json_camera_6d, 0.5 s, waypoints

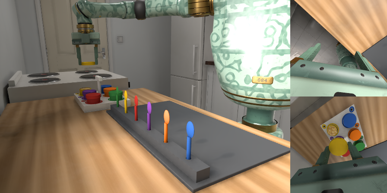R -244 -148 876, 2 97 23, 98 -7 19, 57. L 445 -19 239, 2 97 24, -85 -11 52, 110. Base. Camera 234, -2 -97 -24
{"right": {"position": [-0.244, -0.148, 0.876], "rotation": [-0.202, -0.217, 0.955, 0.979, -0.067, 0.192], "gripper": 0.057}, "left": {"position": [0.445, -0.019, 0.239], "rotation": [-0.530, 0.211, -0.821, -0.848, -0.111, 0.519], "gripper": 0.110}, "base": [0.000, 0.000, 0.000]}

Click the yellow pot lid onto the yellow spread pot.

{"right": {"position": [-0.272, -0.081, 0.917], "rotation": [-0.184, -0.231, 0.956, 0.983, -0.067, 0.173], "gripper": 0.047}, "left": {"position": [0.445, -0.019, 0.239], "rotation": [-0.530, 0.211, -0.821, -0.848, -0.110, 0.519], "gripper": 0.110}, "base": [0.000, 0.000, 0.000]}
